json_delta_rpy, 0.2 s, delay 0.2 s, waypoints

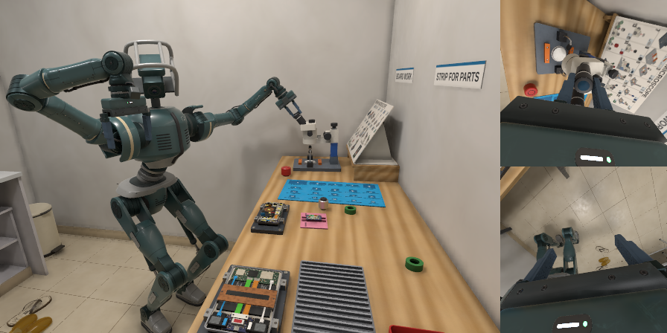R 336 -343 332, 0 0 -100, 0 -100 0, 110. L 393 637 292, 55 25 -80, 73 32 60, 31. Base. Camera 1088 -824 484, -55 78 -29, 83 56 -5

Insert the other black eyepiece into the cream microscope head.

{"left": {"position": {"x": 2.5, "y": 2.2, "z": -2.3}, "rotation": {"roll": -0.2, "pitch": 0.0, "yaw": -0.3}, "grip": 0.00}, "base": {"forward": 0.3, "left": -0.1, "turn_left": 0.0}}
